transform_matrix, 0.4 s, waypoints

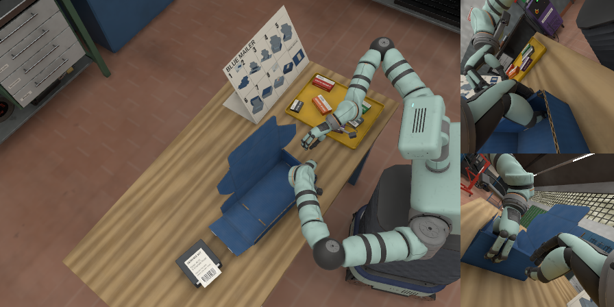R 518 -84 102, 35 40 -84, 72 46 52, 13, tips 13 24 104, 17 49 105, 4 50 106. L 502 3 42, 10 -4 -99, 24 97 -2, 5, tips 12 -31 103, 18 -47 103, 4 -52 105. Base. Camera 497 679 1423, 20 -45 -87, -96 -25 -10
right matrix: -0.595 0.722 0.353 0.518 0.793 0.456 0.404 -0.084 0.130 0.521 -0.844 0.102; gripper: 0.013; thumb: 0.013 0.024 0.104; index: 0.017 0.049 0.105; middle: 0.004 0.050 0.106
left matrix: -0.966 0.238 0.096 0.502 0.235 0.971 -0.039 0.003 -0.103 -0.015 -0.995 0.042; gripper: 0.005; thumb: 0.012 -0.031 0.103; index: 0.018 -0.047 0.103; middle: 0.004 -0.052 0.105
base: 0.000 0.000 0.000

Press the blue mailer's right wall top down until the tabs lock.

right matrix: -0.734 0.639 0.231 0.545 0.675 0.724 0.144 -0.055 -0.076 0.262 -0.962 0.107; gripper: 0.000; thumb: 0.012 0.032 0.104; index: 0.017 0.042 0.105; middle: 0.004 0.043 0.106
left matrix: -0.967 0.234 0.096 0.502 0.232 0.972 -0.041 0.003 -0.103 -0.017 -0.995 0.041; gripper: 0.000; thumb: 0.019 -0.051 0.095; index: 0.017 -0.036 0.098; middle: 0.004 -0.039 0.099
